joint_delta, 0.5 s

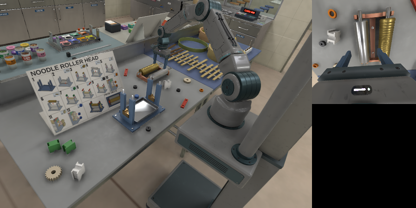R joints 31 56 12 75 -13 50 75, 632 -254 110, 0 0 -100, 100 -1 0, 80. Torso joints 595. Base. Camera -50 713 717, 44 -64 -63, -76 -64 12

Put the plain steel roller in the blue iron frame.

R500499497516500484501501 B500500500
